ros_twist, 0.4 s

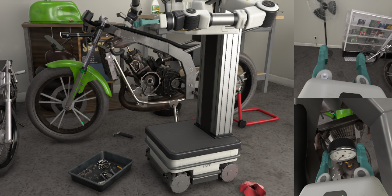R 237 -627 777, 60 2 -80, 1 -100 -2, 65. L 428 336 877, 99 -10 -7, -11 -99 -12, 72. Camera 767 1321 910, -34 -90 -29, -94 35 1

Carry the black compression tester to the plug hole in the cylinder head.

right_twist: {linear: {x: -0.001, y: 0.000, z: -0.002}, angular: {x: 0.11, y: 0.00, z: 0.15}}
right_gripper: {position: 0.055}
left_twist: {linear: {x: 0.000, y: 0.000, z: 0.000}, angular: {x: 0.00, y: 0.00, z: 0.00}}
left_gripper: {position: 0.072}
